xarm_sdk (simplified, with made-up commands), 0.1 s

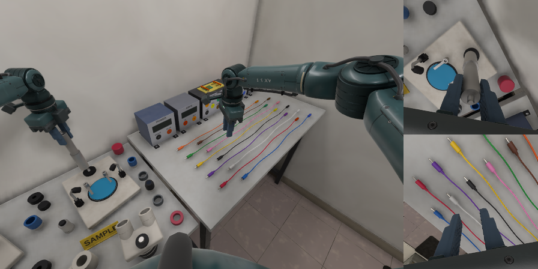R 593 -163 962, 0 0 -100, 99 12 0, 28. L 602 409 974, -1 1 -100, 99 -14 -1, 24. Base. Camera 114 -10 1371, 75 -9 -65, -12 -99 0
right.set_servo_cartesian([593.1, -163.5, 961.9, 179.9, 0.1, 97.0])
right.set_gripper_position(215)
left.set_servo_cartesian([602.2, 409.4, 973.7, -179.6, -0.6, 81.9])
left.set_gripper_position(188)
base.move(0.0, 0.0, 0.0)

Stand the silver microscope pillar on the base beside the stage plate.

right.set_servo_cartesian([592.6, -163.5, 962.3, 179.8, 0.1, 97.0])
left.set_servo_cartesian([603.5, 407.9, 969.7, -179.8, -0.3, 81.9])
left.set_gripper_position(3)
base.move(0.0, 0.1, 0.0)
